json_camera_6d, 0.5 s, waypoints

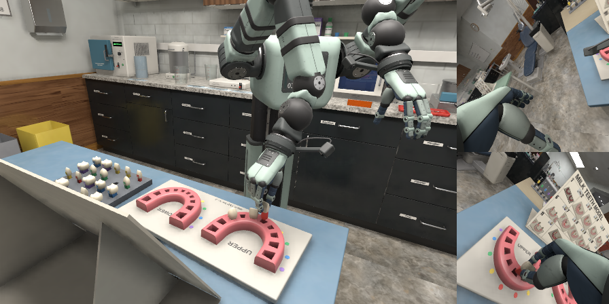R 75 112 555, -2 92 38, -73 25 -64, 3, tips 13 29 104, 13 51 105, 5 37 53, -9 35 47. L 352 -54 565, -2 92 39, -20 -39 90, 81, tips 13 10 103, 18 -89 104, 3 -89 105, -11 -90 102. Base. Camera 395, 2 -92 -39
{"right": {"position": [0.075, 0.112, 0.555], "rotation": [0.687, 0.291, -0.666, -0.727, 0.248, -0.641], "gripper": 0.003, "thumb": [0.013, 0.029, 0.104], "index": [0.013, 0.051, 0.105], "middle": [0.005, 0.037, 0.053], "ring": [-0.009, 0.035, 0.047]}, "left": {"position": [0.352, -0.054, 0.565], "rotation": [-0.980, 0.061, -0.187, -0.196, -0.389, 0.900], "gripper": 0.081, "thumb": [0.013, 0.010, 0.103], "index": [0.018, -0.089, 0.104], "middle": [0.003, -0.089, 0.105], "ring": [-0.011, -0.090, 0.102]}, "base": [0.000, 0.000, 0.000]}

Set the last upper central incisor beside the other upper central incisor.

{"right": {"position": [0.075, 0.125, 0.561], "rotation": [0.691, 0.326, -0.645, -0.718, 0.204, -0.666], "gripper": 0.000, "thumb": [0.014, 0.043, 0.099], "index": [0.015, 0.039, 0.101], "middle": [0.005, 0.038, 0.053], "ring": [-0.009, 0.036, 0.047]}, "left": {"position": [0.353, -0.054, 0.565], "rotation": [-0.980, 0.061, -0.187, -0.196, -0.389, 0.900], "gripper": 0.081, "thumb": [0.013, 0.010, 0.103], "index": [0.018, -0.089, 0.104], "middle": [0.003, -0.089, 0.105], "ring": [-0.011, -0.090, 0.102]}, "base": [0.000, 0.000, 0.000]}
